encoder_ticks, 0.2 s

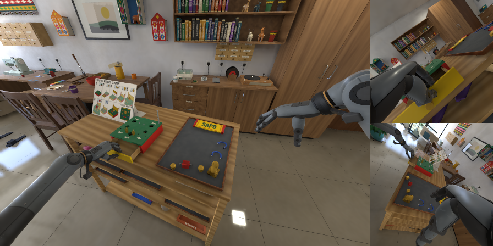R joints 31 61 3 118 91 -94 -10, 520 -260 1162, 1 0 -100, 58 81 1, 96, tips 17 -13 122, 29 106 123, 6 107 125, -18 107 121. L joints -10 53 7 103 90 -32 -42, 568 426 914, 48 -18 -86, -78 36 -51, 4, tips 17 -37 122, 24 -58 125, 6 -56 124, -13 -54 121. Torso joints 690. Base. Head 7 36. Camera 138 11 1461, 81 10 -58, 12 -99 0
2402,2745,2088,3387,3082,975,1935,96,17,-13,122,29,106,123,6,107,125,-18,107,121,1929,2651,2132,3220,3069,1680,1575,4,17,-37,122,24,-58,125,6,-56,124,-13,-54,121,690,0,0,2048,2128,2455

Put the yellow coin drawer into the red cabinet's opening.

2401,2745,2088,3388,3082,975,1935,96,17,-13,122,29,106,124,6,107,125,-18,107,121,1930,2650,2135,3217,3080,1673,1563,0,17,-36,122,24,-57,125,6,-55,124,-13,-53,121,690,0,0,2048,2128,2455
